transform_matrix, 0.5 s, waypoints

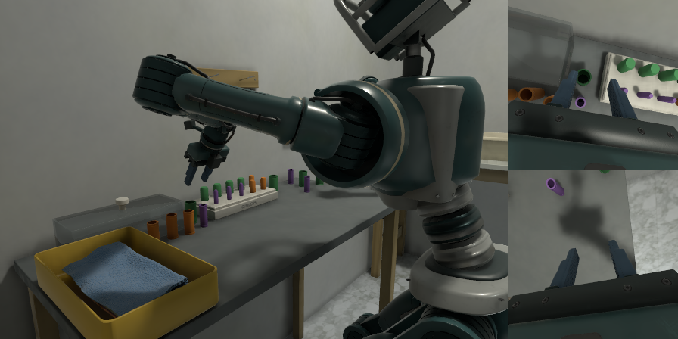R 352 -370 183, 24 0 -97, 1 -100 0, 47. L 542 174 130, 57 1 -83, 1 -100 -1, 47. Base. Camera -237 741 345, 68 -70 -20, -72 -69 -2
right matrix: 0.970 0.009 0.245 0.352 0.009 -1.000 0.001 -0.370 0.245 0.001 -0.970 0.183; gripper: 0.047
left matrix: 0.825 0.008 0.565 0.542 0.003 -1.000 0.009 0.174 0.565 -0.006 -0.825 0.130; gripper: 0.047
base: 0.000 0.000 0.000

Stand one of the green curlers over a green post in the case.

left matrix: 0.824 0.008 0.566 0.557 0.010 -1.000 0.000 0.188 0.566 0.006 -0.824 0.084
